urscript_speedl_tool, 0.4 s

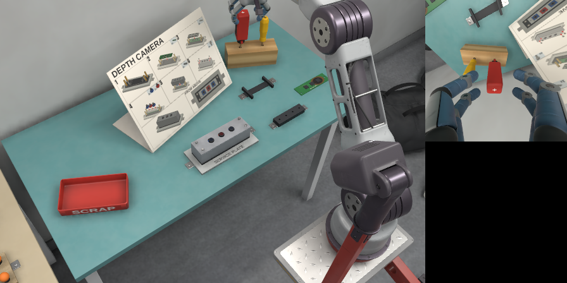R 117 893 1242, -9 94 32, -97 -1 -24, 61, tips 19 -38 146, 18 38 146, -18 38 146, -18 -38 146. Camera 1150, 0 79 62, 100 0 0

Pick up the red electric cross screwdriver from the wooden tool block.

speedl(in_tool([-0.026, -0.012, 0.000, -0.02, -0.02, -0.09]), a=5)
rq_move(131)
set_thumb([0.000, 0.000, 0.000])
set_index([0.000, 0.000, 0.000])
set_middle([0.000, 0.000, 0.000])
set_ring([0.000, 0.000, 0.000])
